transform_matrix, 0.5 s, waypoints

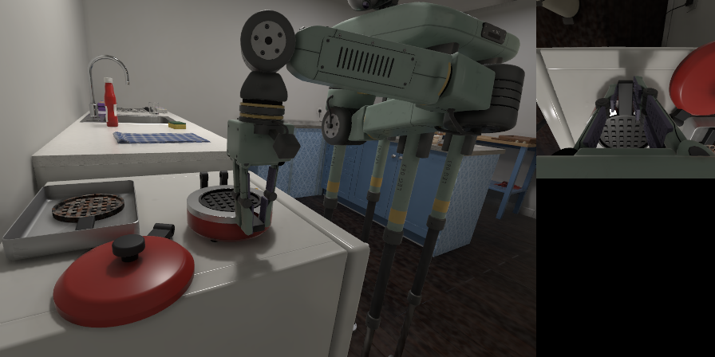R 630 235 916, 0 0 -100, 100 0 0, 24. Base. Camera 805 571 1094, -48 -83 -29, -88 48 8
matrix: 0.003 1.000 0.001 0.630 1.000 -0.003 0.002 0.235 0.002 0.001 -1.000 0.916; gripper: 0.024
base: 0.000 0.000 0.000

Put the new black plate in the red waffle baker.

matrix: 0.003 1.000 0.001 0.630 1.000 -0.003 -0.004 0.235 -0.004 0.001 -1.000 0.914; gripper: 0.064
